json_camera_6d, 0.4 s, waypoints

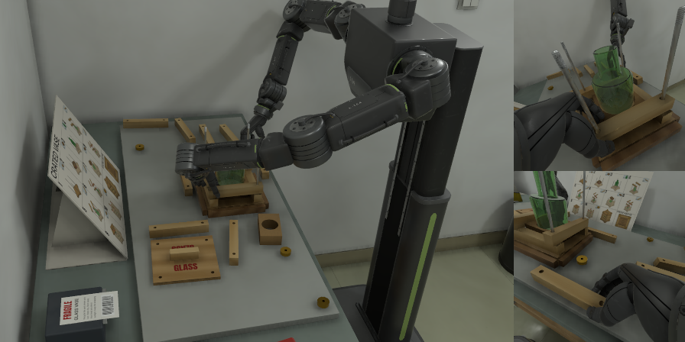R -5 -60 1814, 19 98 11, -96 21 -20, 17, tips 13 23 104, 20 52 106, 5 53 105, -8 34 53, -17 33 48. L -112 48 1538, 34 74 58, 25 52 -82, 36, tips 12 -15 105, 20 -64 105, 6 -64 106, -8 -34 55, -18 -33 49. Base. Camera 1788, 5 -85 -53
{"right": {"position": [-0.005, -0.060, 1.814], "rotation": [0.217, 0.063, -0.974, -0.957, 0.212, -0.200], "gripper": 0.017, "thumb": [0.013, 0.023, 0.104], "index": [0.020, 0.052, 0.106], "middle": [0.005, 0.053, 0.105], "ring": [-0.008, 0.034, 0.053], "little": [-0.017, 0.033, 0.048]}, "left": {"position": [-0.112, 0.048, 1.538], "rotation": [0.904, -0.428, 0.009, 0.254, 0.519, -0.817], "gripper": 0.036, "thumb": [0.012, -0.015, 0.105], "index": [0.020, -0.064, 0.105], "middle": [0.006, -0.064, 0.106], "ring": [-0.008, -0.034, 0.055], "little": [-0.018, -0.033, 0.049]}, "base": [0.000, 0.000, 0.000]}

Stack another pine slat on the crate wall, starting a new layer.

{"right": {"position": [-0.005, -0.086, 1.794], "rotation": [0.222, 0.063, -0.973, -0.955, 0.215, -0.204], "gripper": 0.002, "thumb": [0.014, 0.040, 0.099], "index": [0.018, 0.042, 0.103], "middle": [0.004, 0.045, 0.102], "ring": [-0.008, 0.034, 0.051], "little": [-0.017, 0.033, 0.045]}, "left": {"position": [-0.139, 0.016, 1.491], "rotation": [0.882, -0.466, 0.071, 0.334, 0.511, -0.792], "gripper": 0.036, "thumb": [0.012, -0.015, 0.105], "index": [0.020, -0.064, 0.105], "middle": [0.006, -0.064, 0.106], "ring": [-0.008, -0.034, 0.056], "little": [-0.018, -0.033, 0.050]}, "base": [0.000, 0.000, 0.000]}
